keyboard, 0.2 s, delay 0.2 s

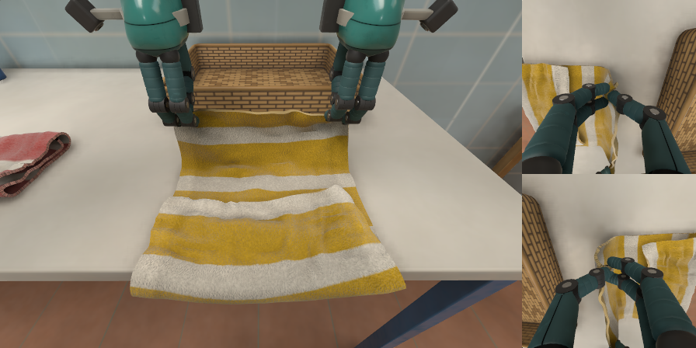R 110 146 290, 0 99 10, 1 10 -99, 0, tips 0 -1 141, 12 6 145, -12 0 143. L -105 145 284, -1 100 9, 0 -9 100, 0, tips 0 7 143, 12 -7 144, -12 -8 144. Base. Head 0 42. Camera 247, 0 67 74, 100 0 0

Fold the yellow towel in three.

R> d1 r4 s16 i2 L> a1 r3 s16 i1
